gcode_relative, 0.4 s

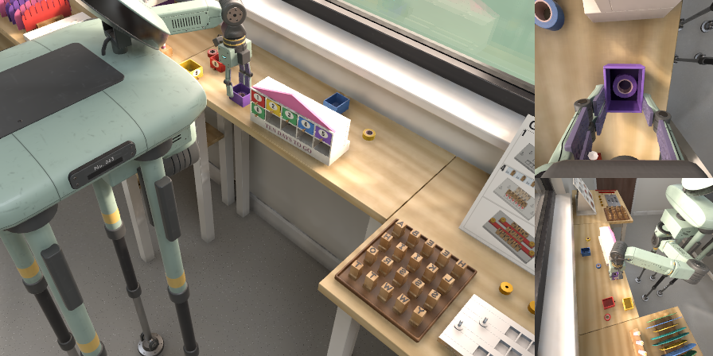R 602 170 937, 0 -5 -100, -100 1 -1, 49. Base. Camera -265 -789 1862, 51 48 -71, 70 -71 2

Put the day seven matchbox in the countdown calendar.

G91 G1 X-0.9 Y0.1 Z13.0 A0.0 B0.0 C-0.5 S44.1
